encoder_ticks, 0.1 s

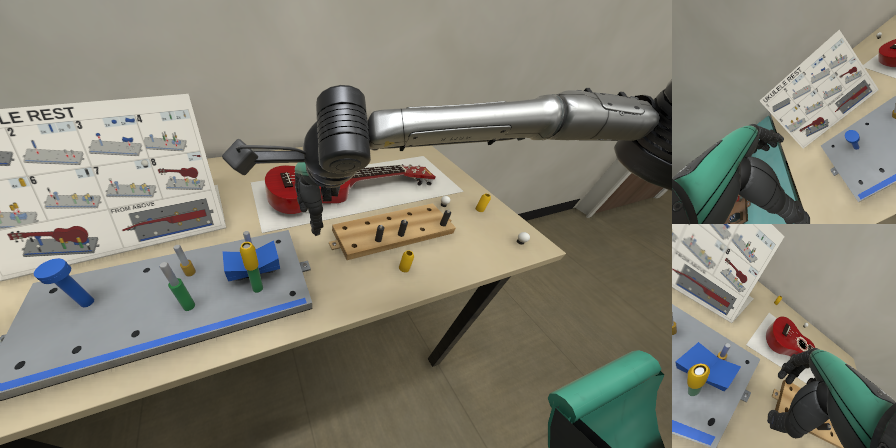R joints 114 51 -103 125 -118 78 -98, 479 -122 160, -1 -1 -100, 100 -7 -1, 46, tips 15 16 124, 24 77 126, 6 77 125, -10 40 63, -22 40 58. L joints 4 90 36 109 89 -86 19, 448 419 325, 0 -1 -100, -100 0 0, 96, tips 15 12 123, 21 -106 124, 4 -106 125, -13 -107 122, -28 -104 102. Torso joints 236. Base. Head -20 36. Camera 141 -30 470, 68 -28 -68, -34 -94 5
3348,2626,879,3469,708,2938,935,46,15,16,124,24,77,126,6,77,125,-10,40,63,-22,40,58,2097,3074,2456,3284,3062,1074,2264,96,15,12,123,21,-106,124,4,-106,125,-13,-107,122,-28,-104,102,236,0,0,2048,1822,2457

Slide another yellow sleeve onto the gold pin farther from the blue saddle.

3347,2724,858,3478,690,2910,885,46,15,16,124,24,78,125,6,77,125,-10,40,64,-21,39,59,2097,3074,2455,3285,3061,1075,2265,96,15,12,123,21,-106,124,4,-106,125,-13,-107,122,-28,-104,102,237,0,0,2048,1822,2457
